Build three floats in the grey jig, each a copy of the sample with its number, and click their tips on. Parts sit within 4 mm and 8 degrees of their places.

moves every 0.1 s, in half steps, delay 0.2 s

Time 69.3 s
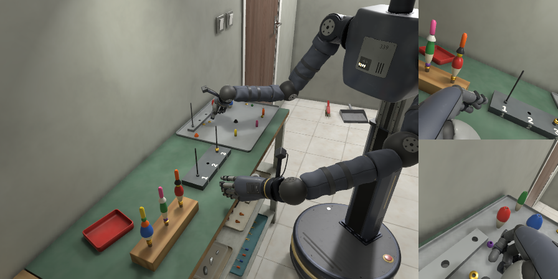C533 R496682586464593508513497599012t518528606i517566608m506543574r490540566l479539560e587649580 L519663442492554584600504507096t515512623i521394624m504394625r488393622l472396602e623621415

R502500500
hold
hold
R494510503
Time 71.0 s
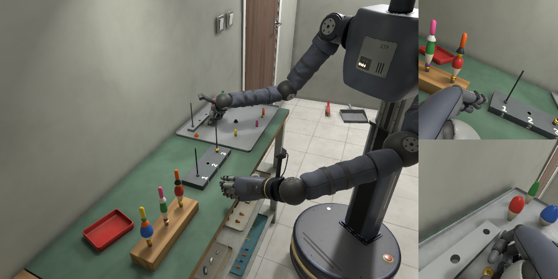C533 R493690587464593508513497599006t518532606i518562608m506543574r490540566l479539560e585648579 L519663442492554584600504507096t515512623i521394624m504394625r488393622l472396602e623621416

Rt499502500i500495500
Rt500500499i500499499
Rt501502498i501497497m500500497r500500497l500500498
R500498500l501500497
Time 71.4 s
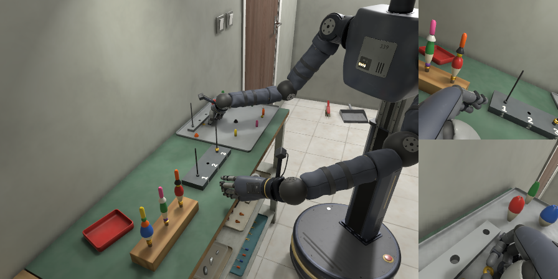C533 R493690587463593508513497599003t518533607i518558609m506543574r490540566l479539560e585648579 L519663442492554584600504507096t515512623i521394624m504394625r488393622l472396602e623621416

R500488500t500504499i501496499m500500497r500500497
R500476500m500500497r500500497l501500497
R500468500t499502499m500500497r500500497
R498464486500494502500i500497499m500500497r500501498l500501498
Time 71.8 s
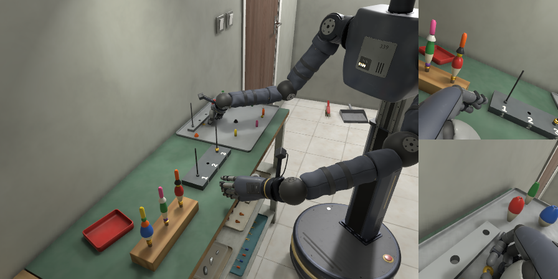C533 R493689587464593508513497599003t518533606i519558608m506543570r490540563l479539557e585648579 L519663442492554584600504507096t515512623i521394624m504394625r488393622l472396602e623621416

R495462460500480500500i500497498
R493464440502470500500
R492468432500464500500m500500501l500501500
R491472428500462500500
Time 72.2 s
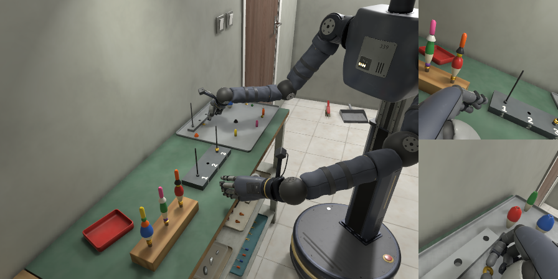C533 R492681581463593504503497600003t518533606i518558608m506544567r490541560l479540554e585648579 L519663442492554584600504507096t515512623i521394624m504394625r488393622l472396602e623621416

R491474430500462500500e497498505
R490474431500464500500e495496505
R490474431498464500500
R490472431498462500500
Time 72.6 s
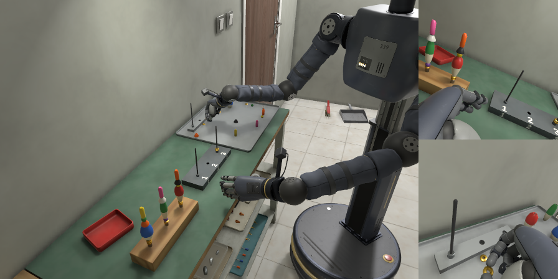C533 R490675565463593494474496597003t518533606i518559608m506543568r490541560l479540555e585647579 L519663442492554584600504507096t515512623i521394624m504394625r488393622l472396602e623621415

R491472430500462500500
R491472430500462500500
R490472431500462500500
R490474431500464500500
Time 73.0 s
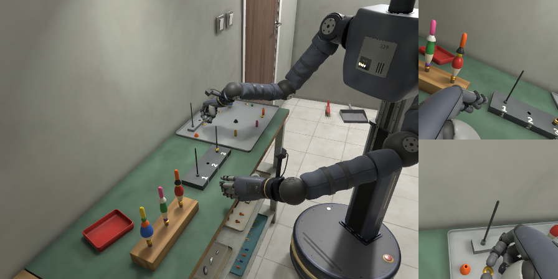C533 R488668549467593484448496585003t518533606i518559608m506543568r490541560l479540555e582646578 L519663442492554584600504507096t515512623i521394624m504394625r488393622l472396602e623621415

R489472429498464500500e479488494
R489472429498462500500e477486494
R490472431500462500500e476484490
R489472429500462500500
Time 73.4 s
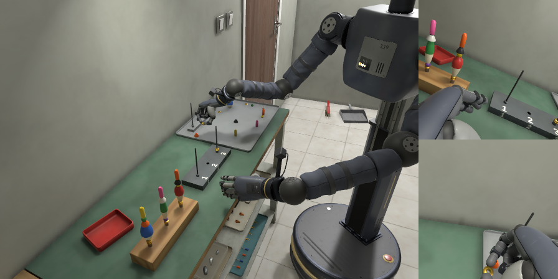C533 R485662533473593475426496567003t518533606i518559608m506543568r490541560l479540555e578644576 L519663442492554584600504507096t515512623i521394624m504394625r488393622l472396602e623621415

R489474429498462500500i501496498
R490474431498464500500t500503498m500501499r500501499
R490472431500464500500m500501498l500500499
R490472431500462500500i501495498r499501498
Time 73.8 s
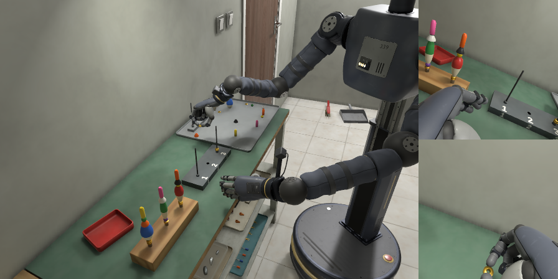C533 R483657516481593468410496543003t518533606i518559608m506543568r490541560l479540555e572640571 L519663442492554584600504507096t515512623i521394624m504394625r488393622l472396602e623621415

R490474431498462500500l500500499
R489474429498464500500m500500499l500501499
R489472429498464500500
R491478426500466500500m500500499r500501499
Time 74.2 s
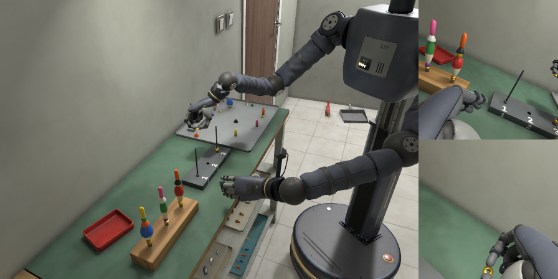C533 R481651501491593464401497515003t518533606i519558609m506544566r490542558l478541553e565634565 L519663442492554584600504507096t515512623i521394624m504394625r488393622l472396602e623621415

R494490424500468500500m500500499l501500499
R498502433498478500500
R501514449498490500500
R503514469500496502500
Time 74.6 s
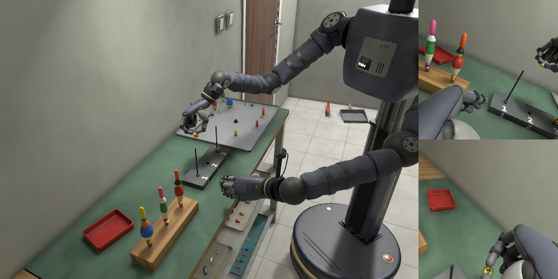C533 R480647484501593463401497490003t518533606i519558609m506544565r490543558l478541552e560629556 L519663442492554584600504507096t515512623i521394624m504394625r488393622l472396602e623621415

R502506489t500501499i500497498m500500501r500499501l500500501
Rm500500502r500499502l500499502
hold
Rm500500502
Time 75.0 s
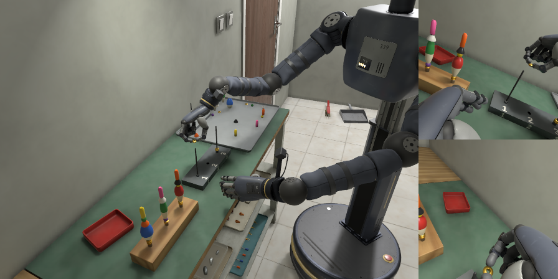C533 R480649478501593463401496487003t518533606i518558609m506544565r490542558l478541553e561628553 L519663442492554584600504507096t515512623i521394624m504394625r488393622l472396602e623621415

R499502496
R500504490
R503506483
R503508483
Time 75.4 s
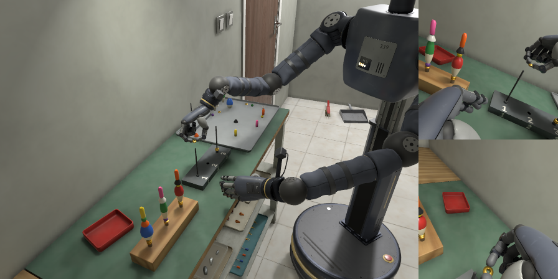C533 R480650478501593463401496487003t518533606i518559608m506544567r490542559l478540554e561628552 L519663442492554584600504507096t515512623i521394624m504394625r488393622l472396602e623621416

R502508487
R501508492
R502510498
R500512500
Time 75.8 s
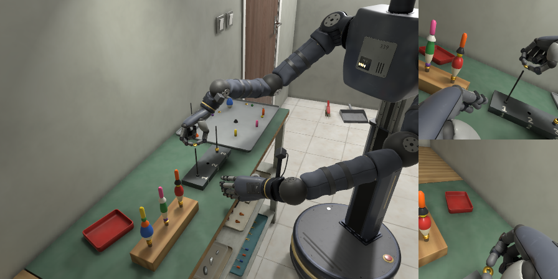C533 R481652475501593463401496487003t518533606i518559608m506544567r490542559l478540554e561628550 L519663442492554584600504507096t515512623i521394624m504394625r488393622l472396602e623621416

R500512500
R500514500
R500518500
R500524500
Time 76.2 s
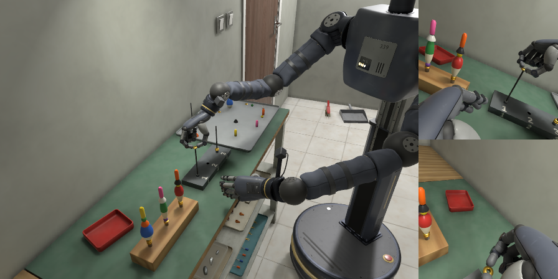C533 R481654474501593463401496487003t518533606i518559608m506544567r490542559l478540554e562629550 L519663442492554584600504507096t515512623i521394624m504394625r488393622l472396602e623621416

R500534500
R500546500
R502558502e509510503
R502566502e509510503
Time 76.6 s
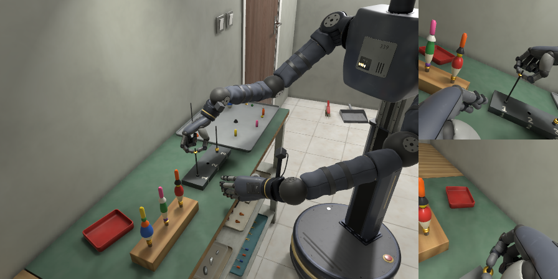C533 R480661474501593463401496487003t518533606i518559608m506544567r490542559l478540554e563631550 L519663442492554584600504507096t515512623i521394624m504394625r488393622l472396602e623621416

R500568500
R500566498
R500556500
R500540502
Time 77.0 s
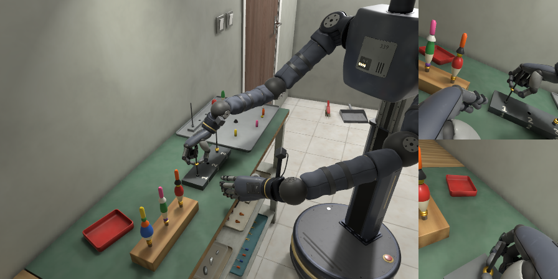C533 R481675474502593463401496487003t518533606i518559608m506544567r490542559l478540554e565633548 L519663442492554584600504507096t515512623i521394624m504394625r488393622l472396602e623621416

R502522502
R502508500
hold
R500500500
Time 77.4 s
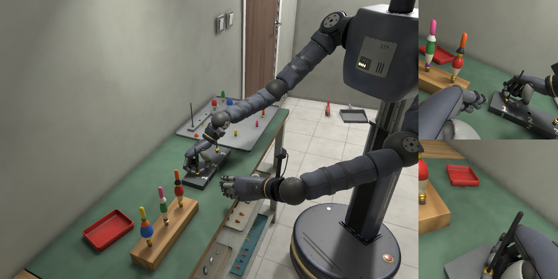C533 R481683474501593463401496487003t518533606i518559608m506544567r490542559l478540554e566633547 L519663442492554584600504507096t515512623i521394624m504394625r488393622l472396602e623621416

hold
Ri500498499
Rt499500500i500499500
Rt500498500i500502500
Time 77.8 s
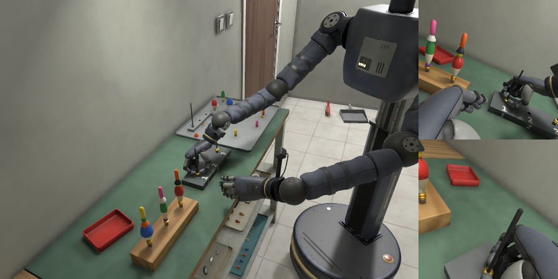C533 R481683474501593463401496487003t518533606i518559608m506544567r490542559l478540554e566633547 L519663442492554584600504507096t515512623i521394624m504394625r488393622l472396602e623621416

Rt500496501i500503500
Rt500495501i499505500
Rt500497500i499506500m500499503r500499503l500499502
Rm500499505r500499505l501499504
